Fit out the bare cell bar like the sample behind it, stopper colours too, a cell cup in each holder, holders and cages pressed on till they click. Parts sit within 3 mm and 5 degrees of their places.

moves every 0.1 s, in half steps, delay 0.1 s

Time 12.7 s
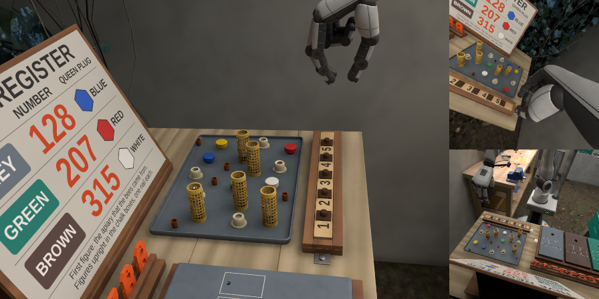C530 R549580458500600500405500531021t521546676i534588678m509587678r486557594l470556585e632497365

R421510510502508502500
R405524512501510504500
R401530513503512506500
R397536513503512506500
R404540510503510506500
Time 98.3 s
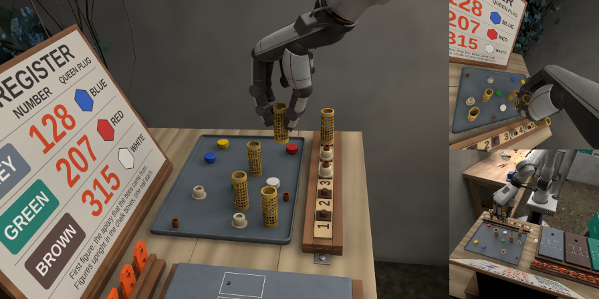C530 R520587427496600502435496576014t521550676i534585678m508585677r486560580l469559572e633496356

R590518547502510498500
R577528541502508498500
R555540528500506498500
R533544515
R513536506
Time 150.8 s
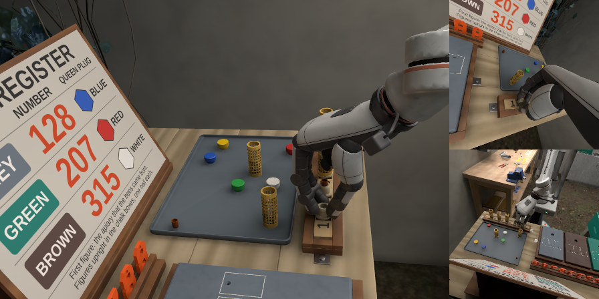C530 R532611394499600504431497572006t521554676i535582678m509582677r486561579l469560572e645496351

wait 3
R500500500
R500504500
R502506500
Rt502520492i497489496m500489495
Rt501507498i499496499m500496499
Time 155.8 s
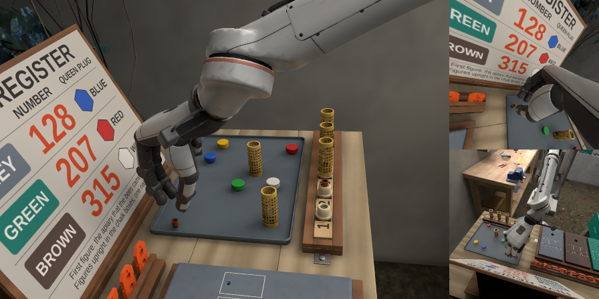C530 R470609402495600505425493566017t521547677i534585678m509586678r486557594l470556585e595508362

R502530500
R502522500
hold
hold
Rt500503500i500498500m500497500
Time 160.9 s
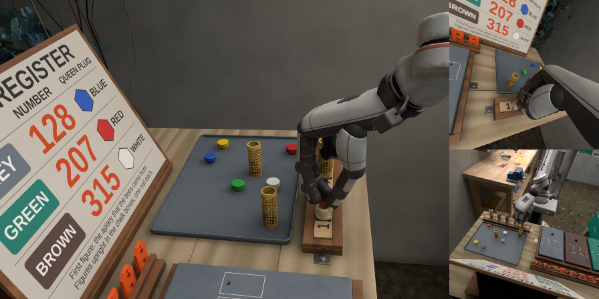C530 R532607396493600500431495572003t521554677i534580679m509576677r486558586l470557578e650496349

Rt501500500i500499500
Rt500499500i500501500m500501500
R502498500t500498500i500502500m500502500
Rt500498500i500503500m500503500
Rt500497500i500503500m500504500
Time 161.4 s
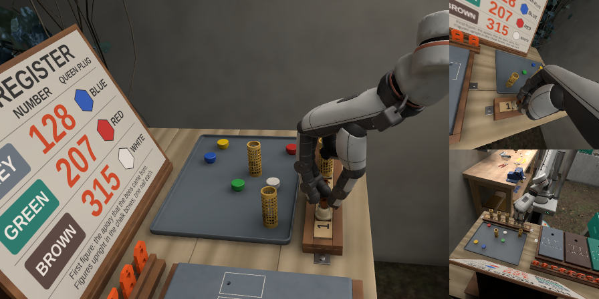C530 R532607396493600499431495572007t521552677i534582679m509578677r486558586l470557578e650496349

R500500500t500496500i499505500m500506501r500500503l500500502
Ri499503500m500506501
Ri500501500r500498504l500500502
Rt501499500i500500499r499500503l500500502
Rr499500503l500500502
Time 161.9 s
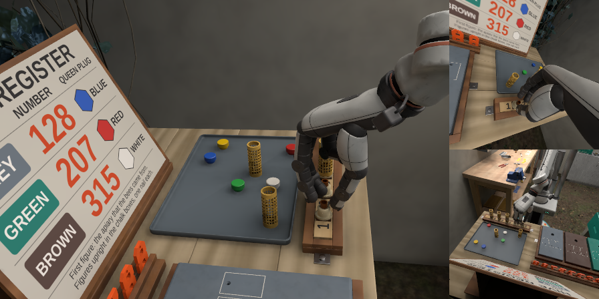C530 R532607396493600500431495572016t521548677i534586679m509585678r486557590l469557581e650496349

Rr500500503l500500502
Rr500500502
Rl501499501
Rl501499501
Rl501499501
hold
R500490502
R500476502
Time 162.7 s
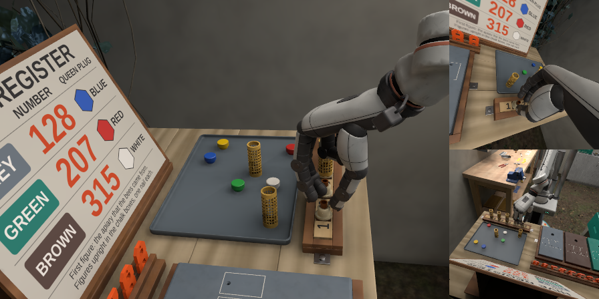C530 R532607396493600499431495572017t521547677i533586678m509586678r486557594l470555584e650496349

R492462513
R481450533502498498500i500499500
R466450558502496498500t500495500i500505500m500506500
R455460576502496498500t500494500
R448474585502496498500
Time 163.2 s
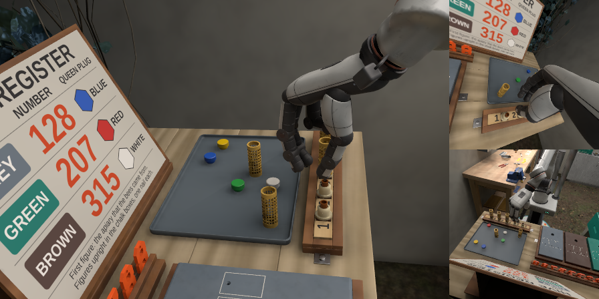C530 R527596405494600500429496570022t521545677i533588678m509589678r486557594l470555584e648496349

R445480589502496498500m500501500
R447486589502496498500
R447490589504496499500
R450496582504498499500
R458504571504498499500
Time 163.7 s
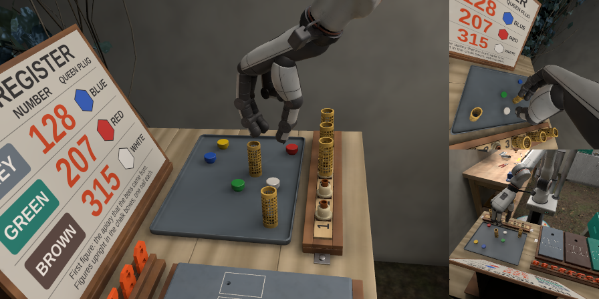C530 R511592428498600500426498567028t521542677i533591678m509591678r486557594l470555584e627497359

R471514551
R487522524
R499518504
R504508497
hold
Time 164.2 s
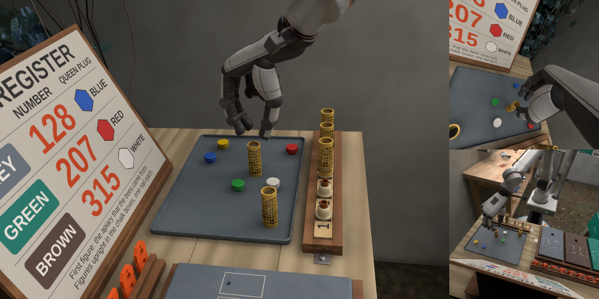C530 R506596437498600501425498566028t521542677i533591678m509591678r486557594l470555584e617499366

hold
R502500500
hold
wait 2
R500510498
R500522498
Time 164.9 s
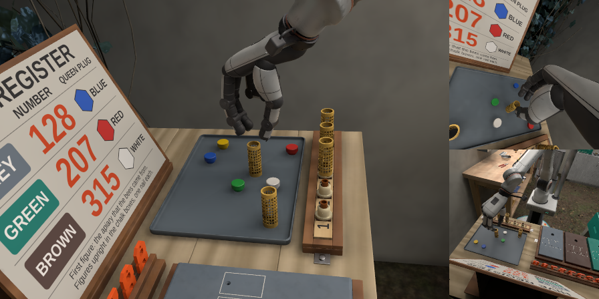C530 R506596437498600502425497566028t521542677i533591678m509591678r486557594l470555584e617499366

R500538498500498498500
R500542500
R502542500
R502534500
R502524500
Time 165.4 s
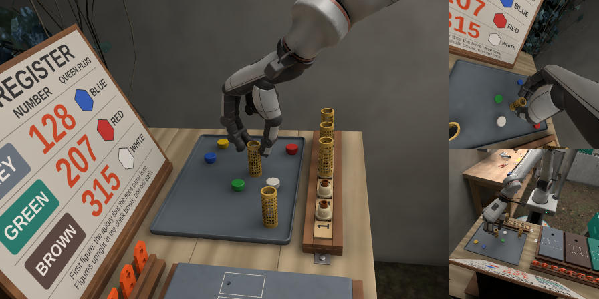C530 R505606437499600501425498566028t521542677i533591678m509591678r486557594l470555584e614501368

R502514500
R502506500
hold
hold
Rt500504500i500498500m500497500
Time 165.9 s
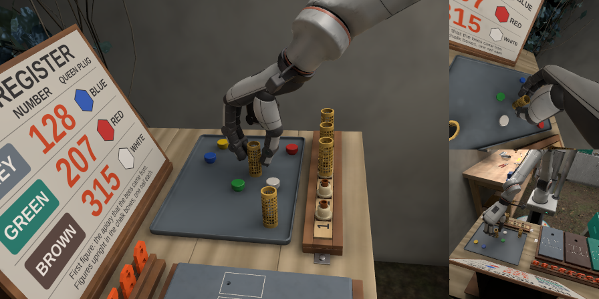C530 R505610437499600501425498566028t521542677i533591678m509591678r486557594l470555584e613501369

Rt500506500i500496500m500495500
Rt500506500i500496500m500495500
Rt500505500i500495500m500495500
Rt500500499i500495500m500498500
Rt500507498i500498499m500497499
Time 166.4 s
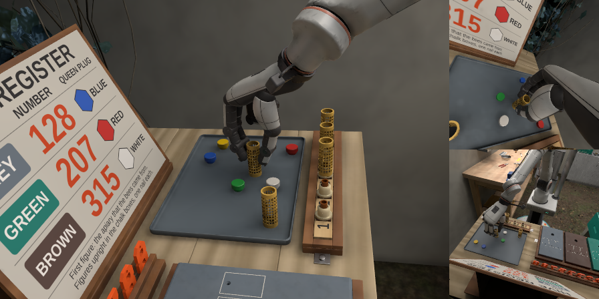C530 R505610437498600502425498566018t521546677i534587678m509586678r486557594l470555584e613501369

Rt502519494i499494497m500493496r500501496l500501497
Rt503529490i498490496m499488494r500500496l501501496
Ri498488496r500500496
Rm499488495r500500496l501501497
Ri497486495r500500496l501501497
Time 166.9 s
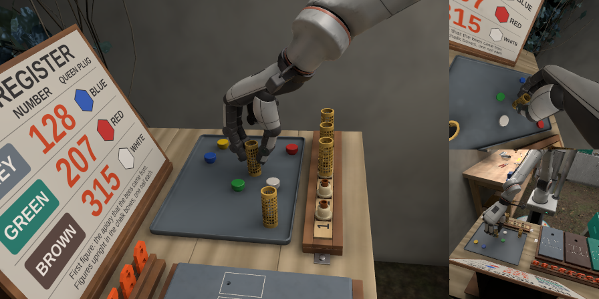C530 R505610437498600502425498566013t522550676i534587678m508584677r486557589l470557580e613501369

Rt502525491r500501496l500501497
Ri497485495r500501496l500501497
Rt502527490m500489495r500501496l500501497
Rr500501496l500501497
R504498497t502528490r500501497l500501497
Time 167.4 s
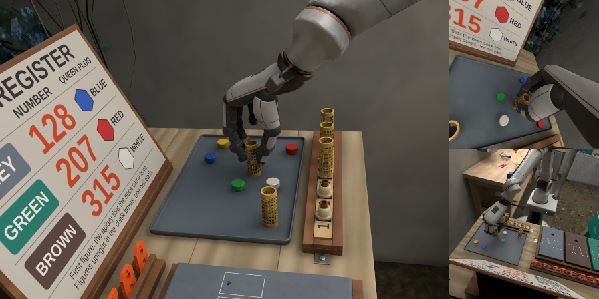C530 R505610437499600502425498566013t522550676i534587678m508583677r486558583l469558575e613501369

hold
Ri497484495r499502498
hold
hold
R502484498
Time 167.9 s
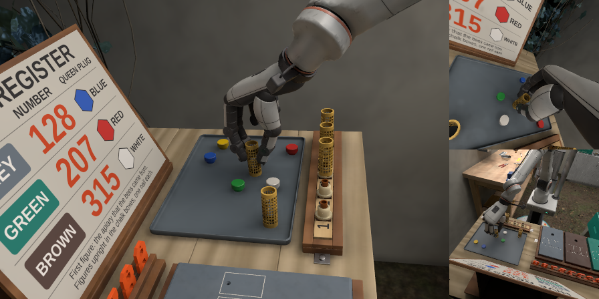C530 R506610437498600502425498566013t522551676i534587678m508584677r486560580l469559572e613501369

R505470495
R516454485500502502500
R528446474500504502500
R546448457500506500500
R560460442500508500500
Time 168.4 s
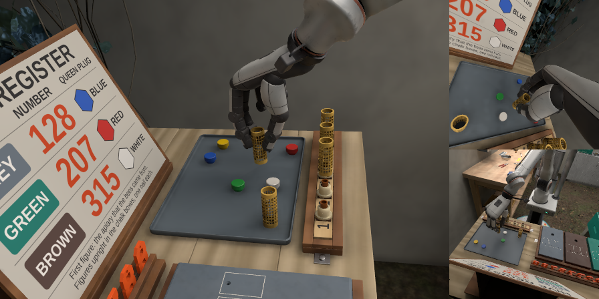C530 R510600433497600502426496568013t522551676i534587678m508584677r486560580l469559572e619499365

R567472433500510500500
R571478431500510500500
R571484431500510500500
R567492435500508500500i496483494r500501499
R556506445500508498500
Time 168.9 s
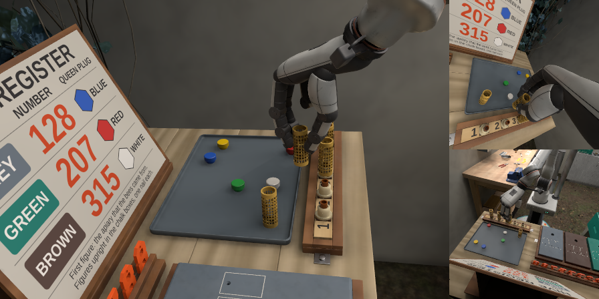C530 R528594416495600504433494574013t522551676i534587678m508584677r486560580l469559572e641496351

R541520462500506498500
R521528479
R507526493
R502518498
hold
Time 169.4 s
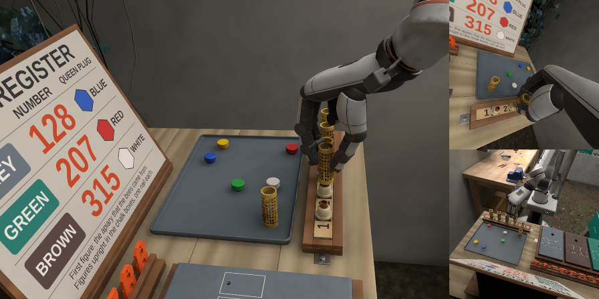C530 R535599409495600504436493576013t522551676i534587678m508584677r486561579l469559572e651497347

hold
hold
Rt501527490
hold
hold
hold
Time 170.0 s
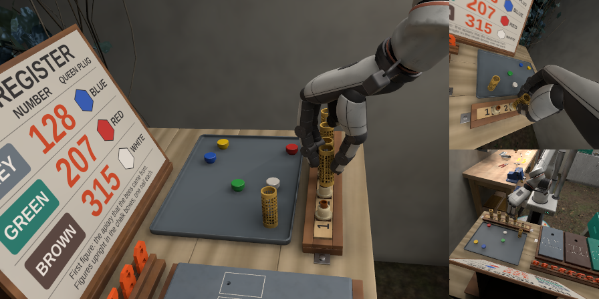C530 R535599408496600504436494576013t522551676i534587678m508584677r486561579l469559572e651497348

hold
R498500502
hold
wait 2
R500504502500500502500
R500508502499500504500
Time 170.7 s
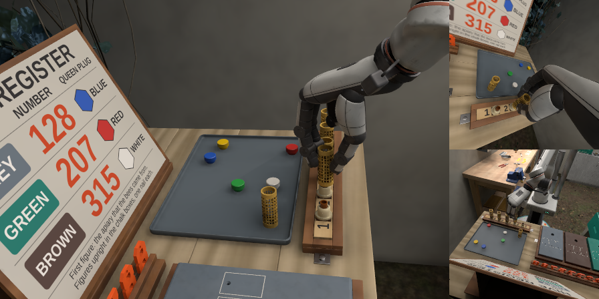C530 R535599409495600504436494576013t522551676i534587678m508584677r486561579l469559572e650496348

R500510502
R500510500500500502500t501527490i497482493m500490496
R500508500
R502506500
hold
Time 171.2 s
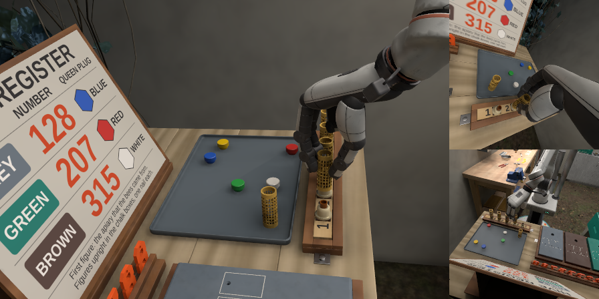C530 R535602409493600504436493576013t521551676i534586678m508584677r486561579l469559572e649496348

hold
hold
R500504500
R500508500
R500512500
R500510500
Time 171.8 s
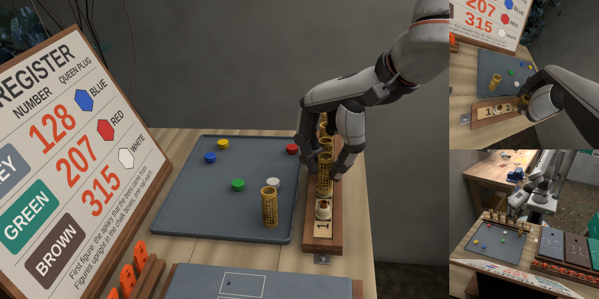C530 R535603409493600504436493576013t521550676i534586678m508584677r486561579l469559572e649496348

R500510500
R502512500
R502516500
R502520502
R502524502
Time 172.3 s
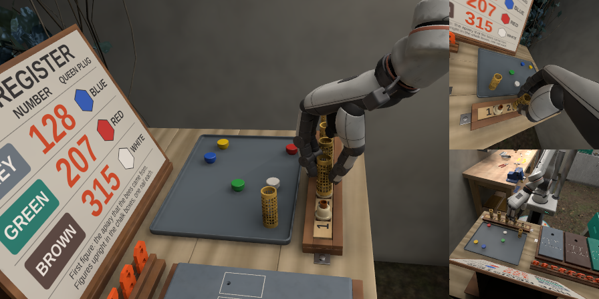C530 R534604409493600504436492576013t520550676i534586677m508584677r486561579l469559572e648496348

R502528500t505528489i497487496m500488495
hold
R502522500
R502516500
R502508500
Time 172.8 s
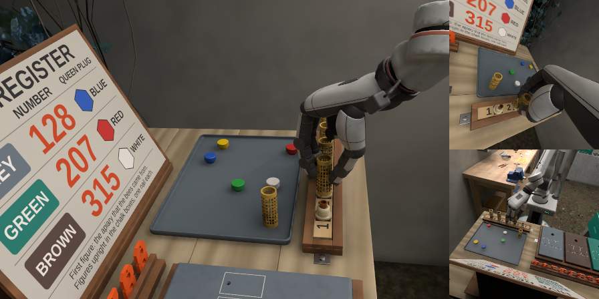C530 R535605409493600505436492576013t520550676i534586678m508583676r486561579l469559572e648496349

R500502500
R500496500
R500492500
R500488500
hold
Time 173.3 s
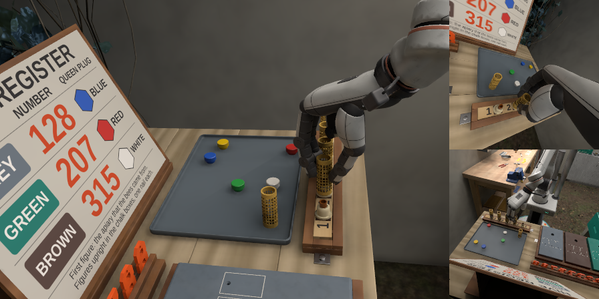C530 R534604409493600504436493576013t520551676i534587678m508584677r486561579l469559572e648496348

hold
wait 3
R502500500500500500500
R502502500
hold
R500504500t503521493i498489496m500490496
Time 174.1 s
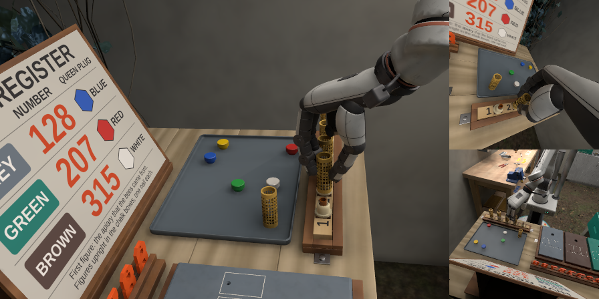C530 R535604409493600504435493576013t520551676i534587678m508584677r486561579l469559572e649496348

Rt501507498i499496499m500497499
Rt500499500i500501500m500501500
Rt500499500m500501500
Rt500499500i500502500m500502500
Rt500498500i500502500m500502500
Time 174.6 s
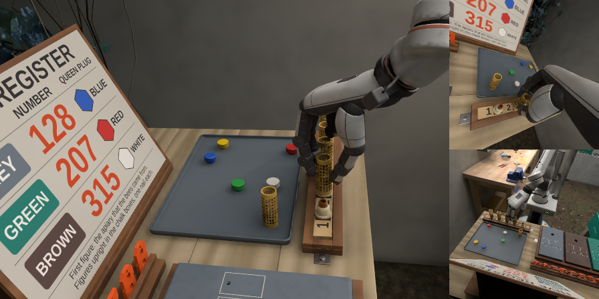C530 R534604409493600504436493576017t520548676i535589678m508586677r486561579l469559572e648496348

Rt500496500i499504500m500504500
hold
Rt500498500i500501500
Rt501498500i500499500r500499502l500500503
Rt501498500m501501500r500497509l500499505
Rr500498506l500498505
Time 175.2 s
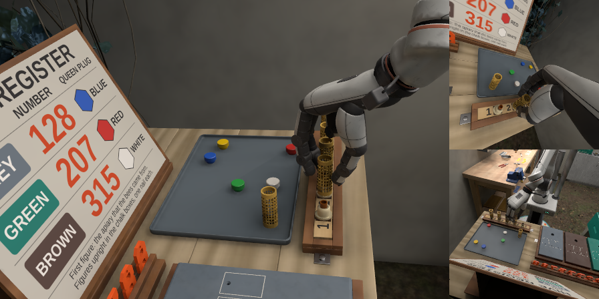C530 R534604409493600504436493576025t520544676i534592678m508590677r486561580l469559573e648496348

Rt501498501l501497507
Rr500498505l501498506
Rr500497505l501500502
R502498500r500498504l501500502
R502486500r500500503l501500502
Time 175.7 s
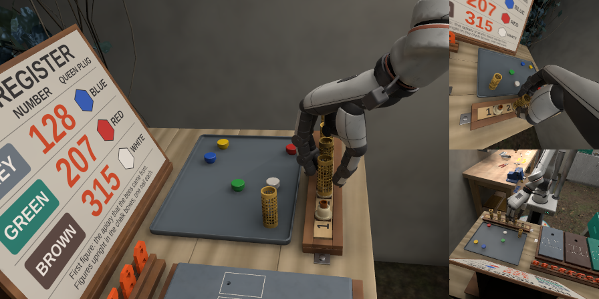C530 R534604409493600504436493576028t521542677i534591678m509591677r486556590l469556582e648496348

R500472500r500501502
R490454498500498500500r500501502l500499502
R476444491500496498500l500499501
R453450481499492496500
R429466472497488496500
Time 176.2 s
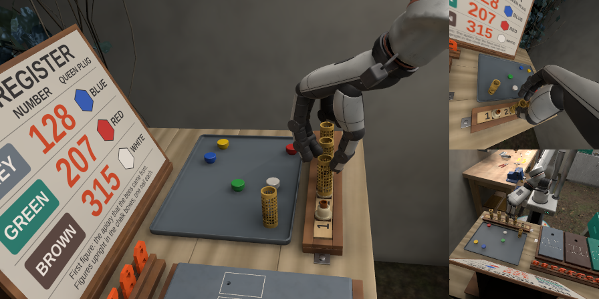C530 R532595408494600504434493575028t521541677i534591678m509591677r486557594l470555585e650496348

R418482468497488496500
R420492467497488496500
R433510472497488496500
R457526482498492498500
R478530491
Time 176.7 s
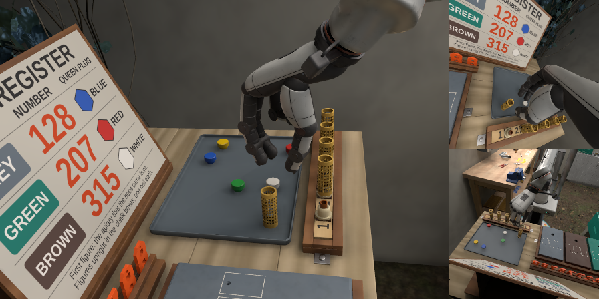C530 R513591400499600502427498568028t521541677i534591678m509591677r486557594l470555585e636496353

R496522499
R502512502
hold
hold
hold
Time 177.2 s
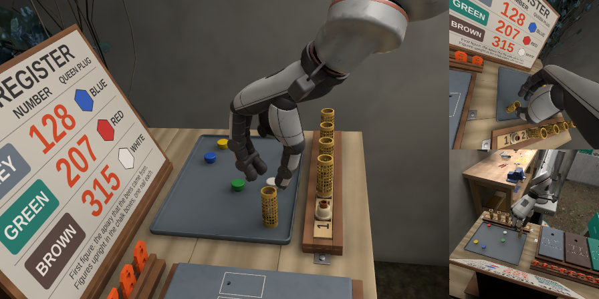C530 R510596398498600501425498567028t521541677i534591678m509591677r486557594l470555585e631496355

hold
R502510500
R502524500
R502538500500498502500
R504546499
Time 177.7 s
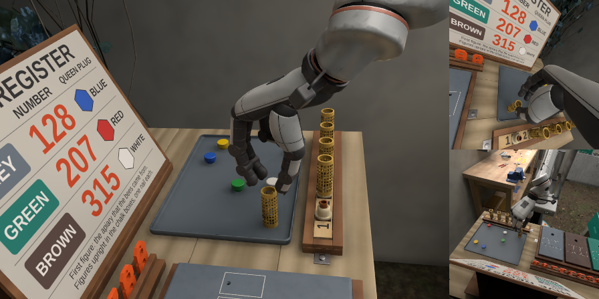C530 R510600398498600501425498567028t521542677i534591678m509591677r486557594l470555585e631496355

R504542499
R502532500
R500524500
R502516502
R502506502
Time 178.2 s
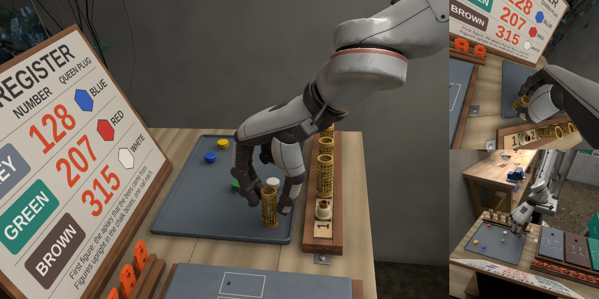C530 R510610398497600501425497566028t521541677i534591678m509591677r486557594l470555585e627496356

hold
R502500500
Rt500504500i500496500m500498501
Rt500506500i500494500m500496501
Rt500506500i500494500m500495500
Rt500506500i500494500m500494500
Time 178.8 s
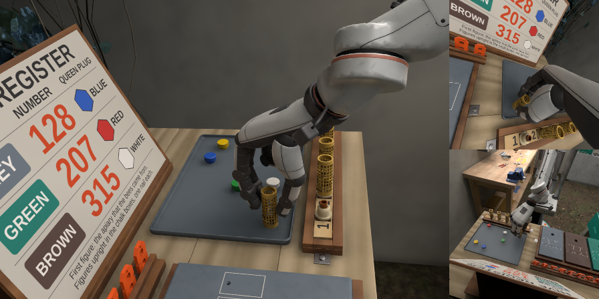C530 R510610399497600502425497566022t521545677i534588678m509589678r486557594l470555585e626497356

Rt500501500i500499500m500494500
Rt501507498i499496499m500497499
Rt502519494i498491497m499493496r500501497l501501497
Rt503525492i498489496m499491495r500500496l501501496
Rt502523492r500500496
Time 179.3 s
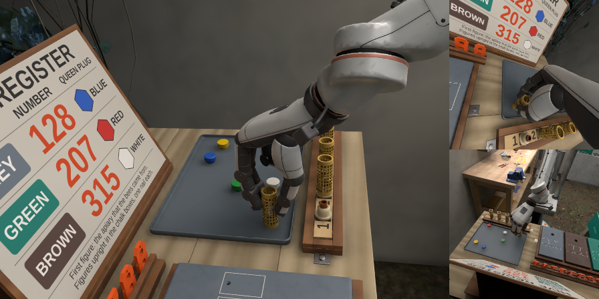C530 R510610399497600502425497566016t521547677i534585679m509585678r486557593l470556584e626497356

Rt502523493i498487496m500490496r500500496l501501496
Rt502523492m500489495r500500496
Rt503524492r500501496l501501497
Rm499489495r500501496l500501497
R502496500t503525491i497487495r500501496l500500497
